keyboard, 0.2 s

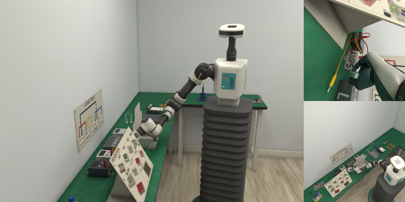R -185 851 1686, -60 74 29, -47 -4 -88, 8, tips 15 30 124, 15 63 125, 6 44 75, -10 40 66, -22 39 60. Base. Camera 920, 0 30 96, 100 1 0

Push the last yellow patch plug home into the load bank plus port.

> a4 f6 s2 q1 j2
